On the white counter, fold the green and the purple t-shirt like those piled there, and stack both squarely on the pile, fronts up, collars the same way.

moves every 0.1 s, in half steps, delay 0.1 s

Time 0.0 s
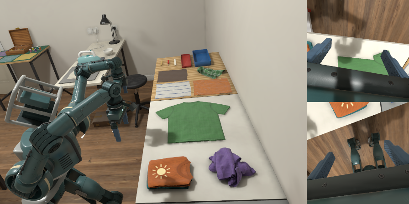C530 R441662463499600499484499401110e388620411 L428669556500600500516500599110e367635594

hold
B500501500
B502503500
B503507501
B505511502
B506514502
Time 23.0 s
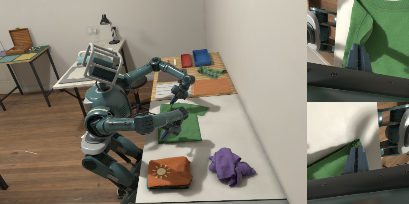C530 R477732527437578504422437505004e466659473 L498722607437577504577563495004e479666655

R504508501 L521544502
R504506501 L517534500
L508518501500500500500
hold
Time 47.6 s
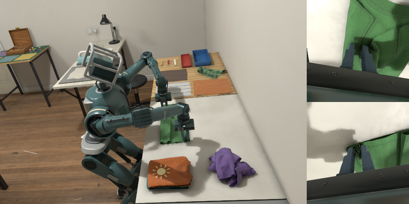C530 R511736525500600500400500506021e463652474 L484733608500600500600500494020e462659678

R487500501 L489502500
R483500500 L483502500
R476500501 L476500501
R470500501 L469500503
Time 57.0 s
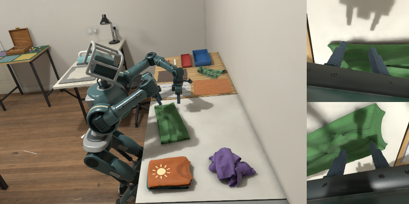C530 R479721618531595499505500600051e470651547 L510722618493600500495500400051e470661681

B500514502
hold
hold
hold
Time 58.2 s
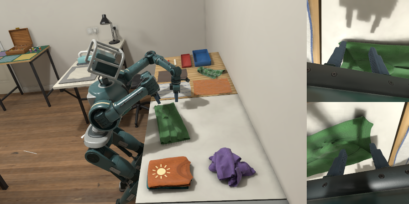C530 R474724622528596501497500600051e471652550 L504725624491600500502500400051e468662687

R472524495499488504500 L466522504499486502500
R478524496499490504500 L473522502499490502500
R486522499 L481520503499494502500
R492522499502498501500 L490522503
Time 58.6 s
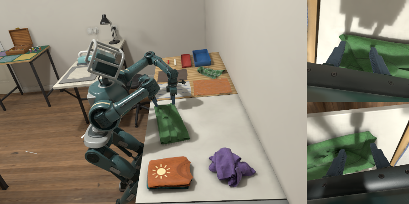C530 R469729621526597502490500599054e472654550 L498729625490599499510500401054e466664690

R496526499 L497524501
R500526500 L500524500e504502495
R502526501 L500522500
R500522500 L500518500
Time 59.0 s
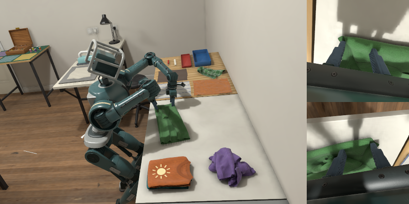C530 R469735621526597503490500599054e472657550 L498734625490599499510500401054e467665690

R500518500 L500516500
hold
hold
hold
hold
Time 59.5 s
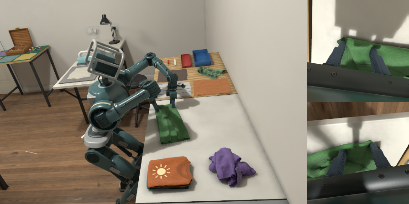C530 R469737621526596503490500599054e472658551 L498736625490599498510499401054e467666690

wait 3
R500504500 L500504500
R500506500500500500494 L500506500502500501494
L500506500
hold
hold
R500506500499500502495 L499506502500500500496
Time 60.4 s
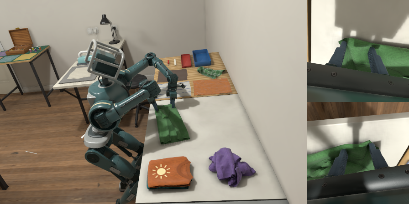C530 R469737621526596503490500599049e472658551 L498736625490599499510500401048e467666690

R501506498 L500506500
R501506498500500500495 L500506500502500501495
R501506496 L501506498
R501506496500500500495 L501506498501500503495
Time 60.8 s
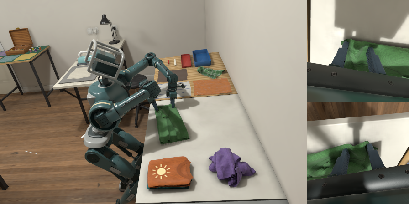C530 R469737621526596503490500599040e472658551 L498736625490600499510500401040e468666689

R502506494 L501506498
R501504496500500500496 L501506498500498500495
R502504494 L499506497
R501506496502500501495 L499506497502500501495
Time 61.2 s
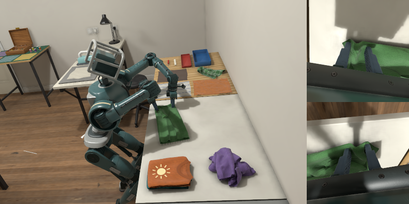C530 R469737620526596502490500599031e473658550 L498736624490599498511500401030e468666689

R502506494 L501504496
R500504496499498502495 L501506496501500503496
R500506494 L501506496
R501504496500500500495 L501504498500500500494
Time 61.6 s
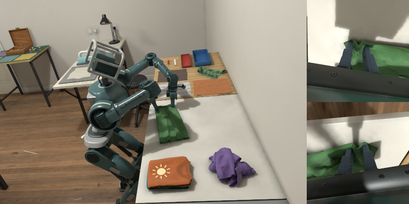C530 R469737619526597502489501599022e473658549 L498736623489599499511500401022e469666688

R501504496 L501506496
R501504498 L501506498
hold
hold
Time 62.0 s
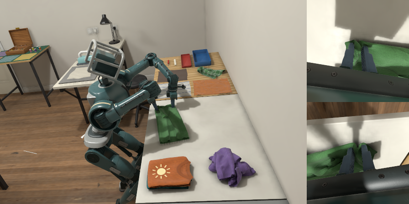C530 R469737618526596502489500599017e473658549 L498736622490599499510500401017e469666688

R501504498502500501496 L500504500500500500496
hold
L500506500
hold
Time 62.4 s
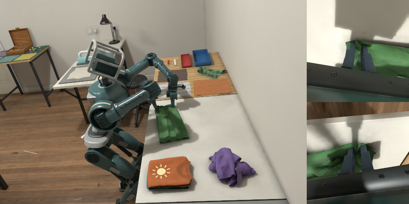C530 R469737618526596503489500599014e473658548 L498736622490599499510500401014e469666688

R501506498499500502493 L500504500502500501493
R501506498499500502493 L500504500502500501493
R500504500
hold
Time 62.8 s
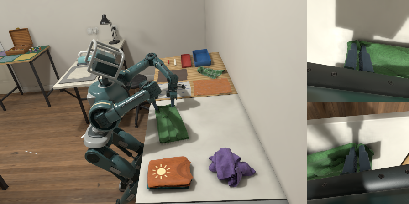C530 R469737618526597503489500599008e473658548 L498736622490599499510500401008e469666687

hold
hold
hold
R500504500500500500500
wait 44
R501490492 L502490494
R501472486 L501474486
R503456477 L503456475
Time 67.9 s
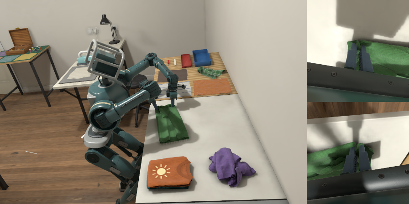C530 R469734617526597503489500599008e473656546 L498734621489599499510500401007e470665687

R502446473 L502446473
R504442469 L504442469e507466477
R504444469 L504444469
R502448468 L504446467
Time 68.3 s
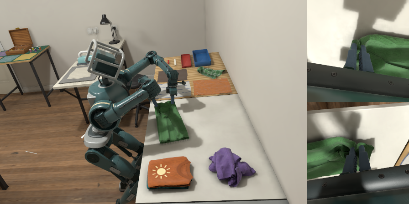C530 R470723611526597503489500599008e473650538 L499722615490599499510500401007e471659682

R503452467 L505450465
R504452463 L506452464
R505452461 L505454461
R504456458 L504458458
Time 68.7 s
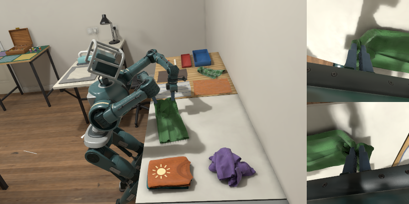C530 R471712603526597503489500599008e472645529 L500711607489599499510501401007e474655675

R504462458 L504462457e509474461
R505466455 L506466453
R504468452 L507466449
R505470448 L507470445
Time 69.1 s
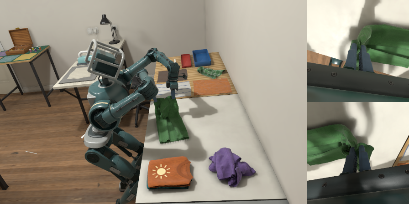C530 R472704593526597503489500599008e470642518 L501704597489599499510501401007e476650666

R506474447 L506474442
R505480444 L507480440e509486445
R505488444 L508488441e509490445
R508496443 L508496441e510496444
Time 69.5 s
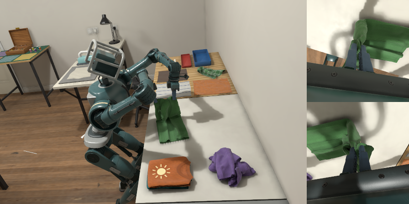C530 R473700582525597503489500599008e467642505 L502699584489599500510501401007e478648654

R510502444 L511504440e510502444
R510508442498500499500 L512510438e508506441
R510512442 L511512440e507510440
R510516444 L510514442e506512442
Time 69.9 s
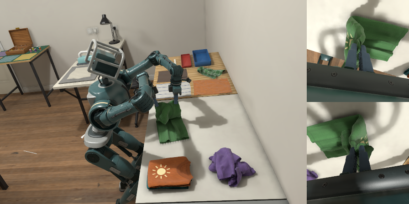C530 R475701569526597503489500599008e463645493 L504701571489599500510501401007e480649641

R509518445 L510516444e504516446
R505522448 L508522447e502514447
R505526450 L507528449
R506530453 L507532451
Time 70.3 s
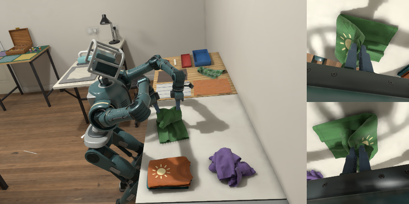C530 R476706558526597503489500599008e459651481 L506705560489599499510501401007e481652629

R505536455 L505536455499500497500
R506538459 L505538461
R504540463e479524466 L503540465
R504540469 L504540469
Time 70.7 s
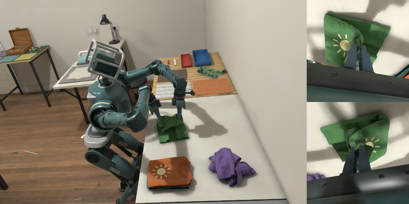C530 R477714549526597503489500599008e455657473 L506713551490599499510500401007e481658620

R502540473 L504542474
R501542475 L503542475
R503542477 L503542477e497522475
R502540479 L502540479e496520477
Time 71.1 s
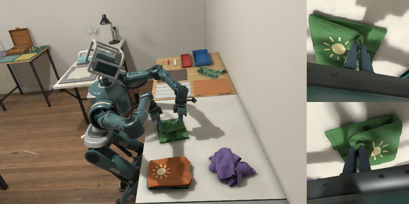C530 R478723544526597503489500599008e452663468 L507722546489599499510500401007e481663614

R503536482 L502536484e497520480
R501530486 L503530486e497516480
R500524489 L502524490e498512484
R500514496 L500512494e500510496
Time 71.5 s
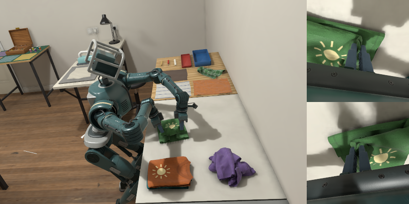C530 R478729541526597503489500599008e450667466 L507729543489599499510500401007e480667610

Le501504498
R500500500
hold
hold
R501500496496502499503 L501502498496500500503
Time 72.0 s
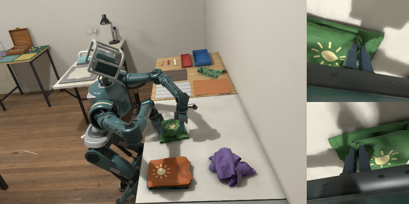C530 R478730540526597503489500599008e450667466 L507729542490599499510500401007e480667610

R500502494490502498513 L502502494489498500513
R501502492486502499500 L501502492486498499500
R502502490483502500512 L502502490484500498511
R501500487481502499500 L501502487484500498500
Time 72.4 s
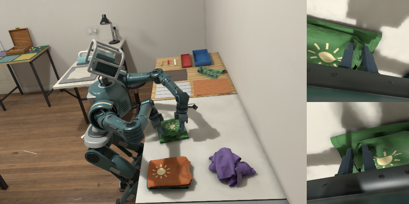C530 R478730539527596495491508599025e453665469 L507729541490599491511492401025e482668615

R501500486484502498500 L501500486483498500500
R503500482484502498500 L502498479484498498500
R504500474486502499500 L504500474484500496500
R503500465486502499500e494488500 L504500467484500496500
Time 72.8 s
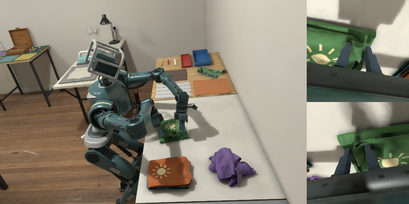C530 R479730536528595483492520598030e455664471 L508729537492597479512480403030e483669618

R504500458486502499500e488490493 L505500461486498497500
R504500457486502499500 L503500456486498497500
R503500454486502499500 L503500454486500497500
R505500455488502497500 L506500457489500496500
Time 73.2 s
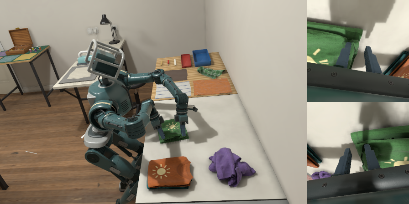C530 R480730527528592473494530595030e452663469 L508730529494595469512470405030e482672614

R505500461490502498500 L505500461489500496500e494506478
R504500469492502499500 L503500471e493502484
R503498477496500500510 L502498484494498498510e498500488
R501490486498500499500 L501488492e499496497
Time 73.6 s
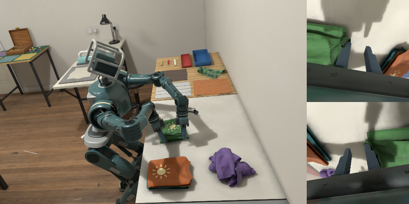C530 R480730519529590466495537593030e449663466 L509729522496593463511464407030e481673610

R501474492498500499520 L501476498498500499516e500490500
R499456497 L502458501e498480499
R499448497500500500512 L499450502500500500511e497472497
R499450497 L499452502
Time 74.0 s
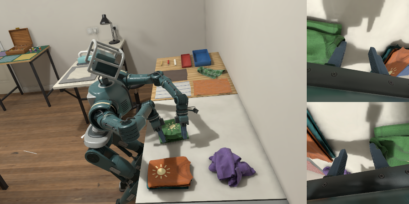C530 R480724517529589465495538593055e446660464 L510723521497592462511462408054e480669611

R501460498 L500462500
R501476498 L502478501
R500492500
hold
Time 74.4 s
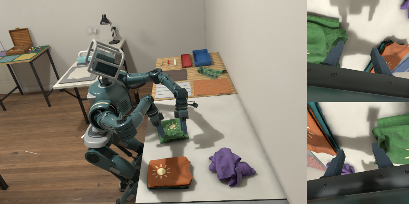C530 R480716517529589466495537593061e444658464 L509716521497592462511463408060e480666610

hold
hold
hold
hold
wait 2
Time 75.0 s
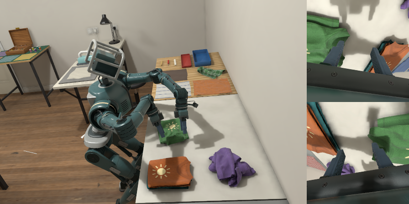C530 R480717517529589466495537593061e444658464 L509717521497592462511463408060e480666610

R501500503 L499500502 B500499500
R500500504 L500500504 B500498500
R500500504 L500500506 B500497500
R500500506 L501500507 B500496500
R501500509 L501500509 B500495500
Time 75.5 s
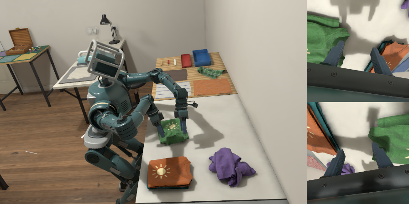C530 R480716517529589466495537593061e445658464 L509717521497592462511463408060e480666611

R502500512 L500500511 B500495500
R501500513 L501500513 B500494500
R500500515 L502500516 B500493500
R500500515 L500500515 B500492500
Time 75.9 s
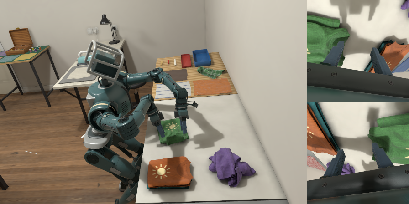C530 R481716517529589465495537593061e448657464 L509717522497592462511463408060e481666611

R502500518 L502500518 B500491500
R503500520 L501500520 B500490500
R502500522 L501500520 B500490500
R500500522 L502500522 B500489500
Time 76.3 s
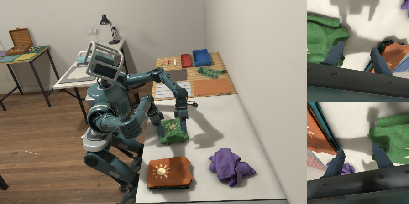C530 R481716517529589465495537593061e451656463 L510717521497592462511462408060e482666612

R501500524 L501500524e504488523 B500488500
R501500524 L500500526e504490527 B500487500
R502500527 L500500526e505494526 B500487500
R502500529 L502500529 B500487500
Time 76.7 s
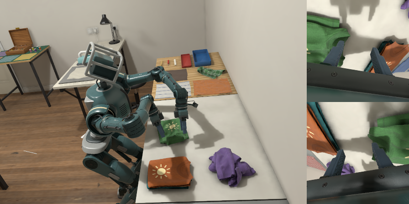C530 R481716517529589465495538593061e455654463 L509717521497592462511463408060e483664612

R501500530e519488527 L503500529 B500486500
R502500529e519488529 L502500529 B500485500
R503500531e520490532 L501500530 B500484500
R502500533 L502500533 B500484500
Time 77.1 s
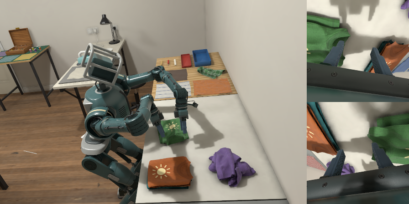C530 R481716517529589465495538593061e459652463 L510716521497592462511462408060e484663613

R502500533 L502500533 B500484500
R502500533 L502500533 B500484500
R501500535 L501500535 B500483500
R501500535 L501500535 B500483500
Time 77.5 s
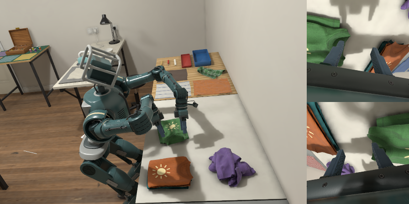C530 R481716518529589465495538593061e463651463 L510716522497592462511462408060e484663613

R503500536 L501500535 B499482500
R503500536 L503502536e498496532 B499482500
R501500535 L503502536e497492529 B500482500
R501500535 L503500536 B500482500
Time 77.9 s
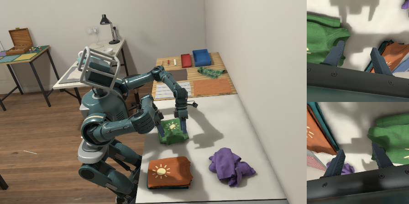C530 R480716518529589465495538593061e466651463 L509717522497592462511462408060e482663612

R503500536 L502500538 B500482500
R503500536 L500500537 B500483500
R502500538 L501500535 B500483500
R503500536 L501500535 B500482500
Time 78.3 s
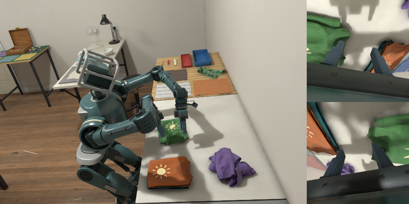C530 R481716518529589465495538593061e468651464 L510717522497592462511462408060e481663612

R501500535 L501500535 B500482500
R502500533502500501500 L501500535 B500483500
R501500535 L503500536 B500484500
R501500535 L502500533e491496527 B500483500
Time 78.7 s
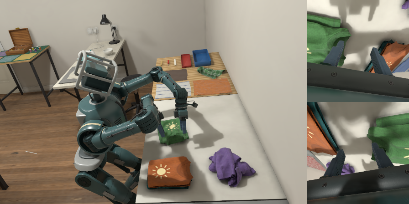C530 R481716518529589466495537593061e470651463 L509717522497592462511462408060e479664611

R502500533 L503500531 B500483500
R503500531 L503500531 B500484500
R501500530 L502500533 B500485500
R501500530 L501500530 B500485500
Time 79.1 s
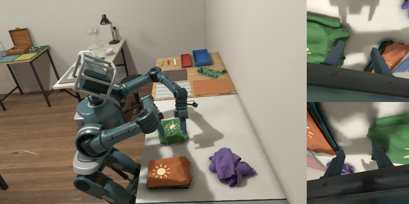C530 R481716518529589466495537593061e470651463 L510717522497592462511462408060e477664610

R502500529 L502500529 B500485500
R502500529 L502500529501500503500 B500486500
R502500527 L502500527 B500487500
R502500527 L501500524500500500500 B500488500
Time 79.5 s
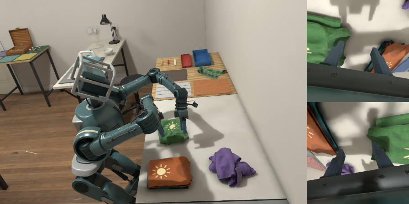C530 R481716518529589466495537593061e471651463 L510717522496593462511463408060e475665609

R502502522 L499500523e490496520 B500488500
R500500522 L500500522e491496518 B500489500
R500500522 L503500520e491498516 B500489500
R501500520 L503502520 B500490500
